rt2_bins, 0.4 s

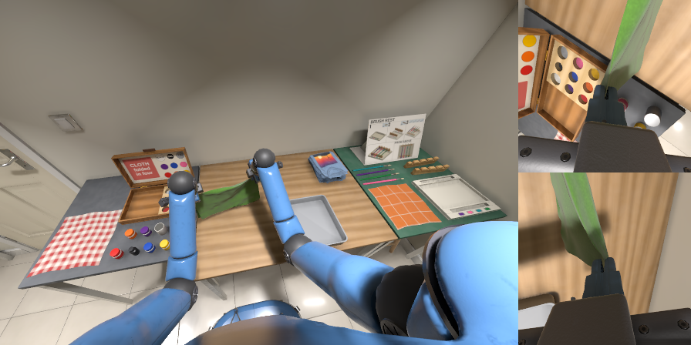R 638 -87 231, 43 11 -90, 87 23 44, 2. L 577 182 231, 43 11 -90, -87 -23 -44, 2. Base. Camera 108 -14 845, 66 -12 -74, -18 -98 0

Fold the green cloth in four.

0 180 138 126 128 132 146 255 160 132 126 127 131 148 255 128 128 128
